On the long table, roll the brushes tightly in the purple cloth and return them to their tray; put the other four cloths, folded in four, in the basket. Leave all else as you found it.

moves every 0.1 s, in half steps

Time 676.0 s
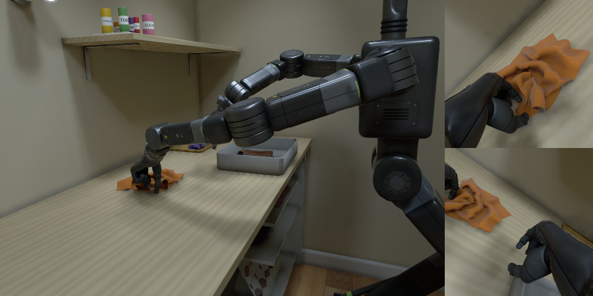C514 R486574547496599491409500541018t515524625i515570625m506543574r490540566l479539559e571501588 L441598501506600507578500437012t515472624i515434625m506456574r490460566l478461560e516534434

Lt500496500i501505500
Lt499496500i500506500
Lt499496500i500506500
Lt500496500i501506500
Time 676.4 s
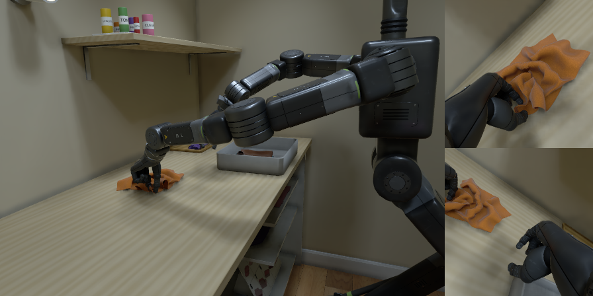C514 R486574547496599491409500541018t515524625i515570625m506543574r490540566l479539559e571501588 L441598501506600507578500437004t515467624i515440626m506456574r490460566l478461560e516534434

Lt500496500i501507500
Lt500495500i501507500
Lt500495500i501508499
Lt500495500i500505499
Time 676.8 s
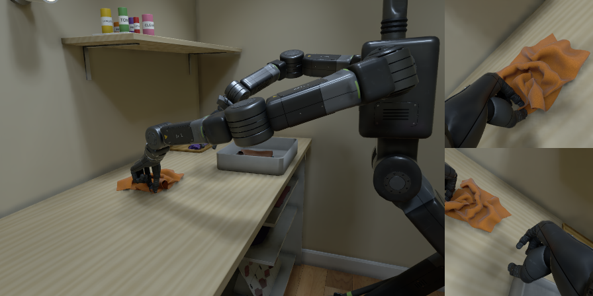C514 R486574547496599491409500541018t515524625i515570625m506543574r490540566l479539559e571501588 L441598501506600507578500437000t515464625i516445627m506456574r490460566l478461560e516534434

Lt500493499i500503499
Lt500494498i501508498
Lt501487496i502515495m500500497r500499498l501500498
Lt502481493i504521492r500500497
Lt502480492i504522491m500500497r500500497l501500497
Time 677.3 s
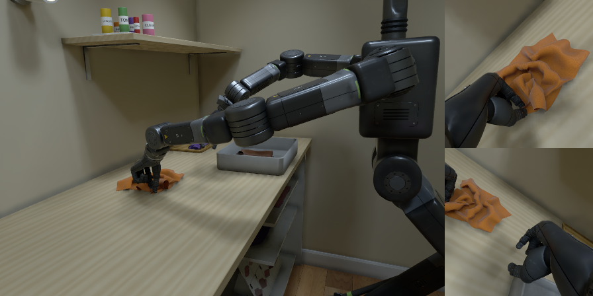C514 R486574547496599491409500541018t515524625i515570625m506543574r490540566l479539559e571501588 L441598501506600507578499437000t515462625i516447626m506456572r490460564l479461558e516534434

Lm500500497r500500497
Lm500500497r500500497l501500497
Lm500500497r500500497
Lm500500497r500500497l500500498
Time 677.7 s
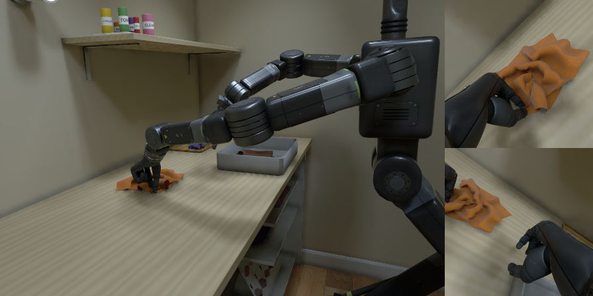C514 R486574547496599491409500541018t515524625i515570625m506543574r490540566l479539559e571501588 L441598501506600507578499437000t515463625i517448626m506456568r490460560l480461555e516534434

Lm500500497r500500497l500500498
Lm500500497l500500498
Lm500500497r500499498l500499498
L506506498
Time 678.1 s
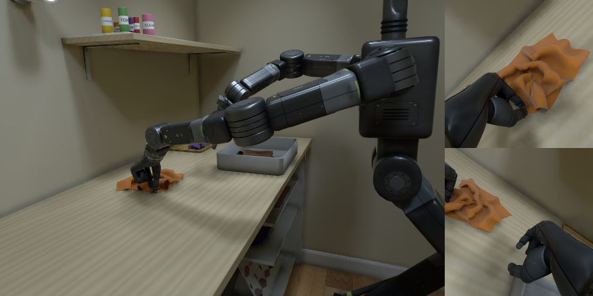C514 R486574547496599491409500541018t515524625i515570625m506543574r490540566l479539559e571501588 L441598501506600507578499437000t515463625i517448626m506456565r491460558l479460552e516534434

L508496492m500499498
L512486486r499499499l500499499
L515478480500498500500
L517472475501496502500r499499499l500499499
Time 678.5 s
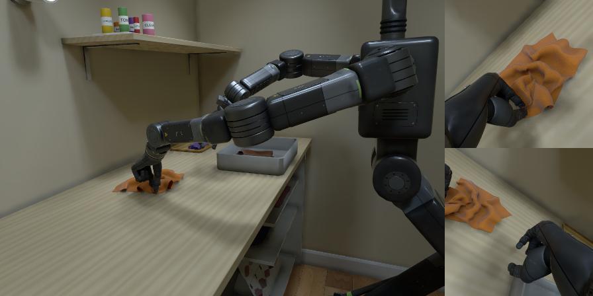C514 R486574547496599491409500541018t515524625i515570625m506543574r490540566l479539559e571501588 L443596499507600506578499437000t515463625i517448626m506455563r490459557l478459551e516533430

L522474471501492502500r500498499e502482449
L525478467500490500500e504480448
L528482464499490498500
L529486461499488498500
